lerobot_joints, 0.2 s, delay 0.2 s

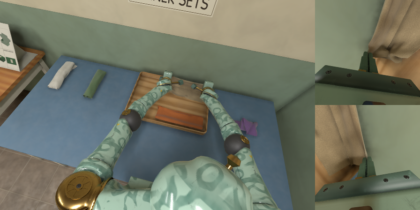R joints 77 1 -72 29 28 -38 -25, 809 -117 96, 84 0 -54, 54 0 84, 2. L joints 76 0 -65 28 24 -36 -28, 814 122 103, 86 0 -52, -52 -1 -86, 2. Torso joints 289. Base. Camera 103 70 874, 53 8 -85, 23 -97 5
{"right_j1.pos": 77.1, "right_j2.pos": 1.0, "right_j3.pos": -71.6, "right_j4.pos": 28.8, "right_j5.pos": 28.5, "right_j6.pos": -37.7, "right_j7.pos": -25.3, "right_grip.pos": 2, "left_j1.pos": 76.2, "left_j2.pos": 0.5, "left_j3.pos": -65.3, "left_j4.pos": 27.6, "left_j5.pos": 24.0, "left_j6.pos": -36.3, "left_j7.pos": -27.6, "left_grip.pos": 2, "t1.pos": 288.5, "forward.pos": 0.0, "left.pos": 0.0, "turn_left.pos": 0.0}

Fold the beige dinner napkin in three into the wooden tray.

{"right_j1.pos": 77.2, "right_j2.pos": 3.7, "right_j3.pos": -69.9, "right_j4.pos": 35.2, "right_j5.pos": 32.8, "right_j6.pos": -44.4, "right_j7.pos": -26.5, "right_grip.pos": 4, "left_j1.pos": 75.7, "left_j2.pos": 3.6, "left_j3.pos": -63.5, "left_j4.pos": 35.6, "left_j5.pos": 28.5, "left_j6.pos": -44.0, "left_j7.pos": -28.4, "left_grip.pos": 1, "t1.pos": 288.6, "forward.pos": 0.1, "left.pos": 0.0, "turn_left.pos": 0.0}
